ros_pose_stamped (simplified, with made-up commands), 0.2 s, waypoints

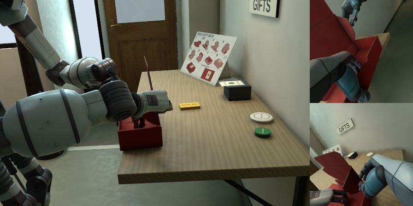R 640 -148 164, -19 79 -59, 97 24 1, 10, tips 19 49 147, 29 79 152, 7 80 151. L 531 27 22, 1 1 -100, -83 56 0, 82, tips 23 -8 153, 31 -113 154, 5 -107 154. Base. Camera 699 -1012 517, -4 93 -36, 100 2 -7
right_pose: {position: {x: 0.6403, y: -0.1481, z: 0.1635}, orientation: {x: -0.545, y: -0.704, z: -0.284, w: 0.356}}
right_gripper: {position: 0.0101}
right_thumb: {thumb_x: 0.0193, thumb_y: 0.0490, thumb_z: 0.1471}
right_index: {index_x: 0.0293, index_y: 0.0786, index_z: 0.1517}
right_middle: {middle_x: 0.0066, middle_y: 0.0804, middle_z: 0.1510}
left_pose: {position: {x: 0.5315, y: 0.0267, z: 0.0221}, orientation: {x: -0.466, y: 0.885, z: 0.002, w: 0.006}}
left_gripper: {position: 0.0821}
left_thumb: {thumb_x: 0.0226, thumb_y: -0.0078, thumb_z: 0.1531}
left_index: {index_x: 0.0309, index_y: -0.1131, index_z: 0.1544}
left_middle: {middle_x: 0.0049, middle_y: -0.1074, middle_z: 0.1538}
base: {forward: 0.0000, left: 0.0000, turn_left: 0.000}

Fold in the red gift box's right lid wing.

right_pose: {position: {x: 0.6388, y: -0.1635, z: 0.1616}, orientation: {x: -0.545, y: -0.704, z: -0.282, w: 0.358}}
right_gripper: {position: 0.0457}
right_thumb: {thumb_x: 0.0203, thumb_y: 0.0250, thumb_z: 0.1521}
right_index: {index_x: 0.0303, index_y: 0.0966, index_z: 0.1537}
right_middle: {middle_x: 0.0056, middle_y: 0.0944, middle_z: 0.1540}
left_pose: {position: {x: 0.5254, y: 0.0291, z: -0.0035}, orientation: {x: -0.455, y: 0.889, z: 0.040, w: -0.021}}
left_gripper: {position: 0.0654}
left_thumb: {thumb_x: 0.0147, thumb_y: -0.0164, thumb_z: 0.1532}
left_index: {index_x: 0.0299, index_y: -0.1021, index_z: 0.1544}
left_middle: {middle_x: 0.0083, middle_y: -0.1068, middle_z: 0.1568}
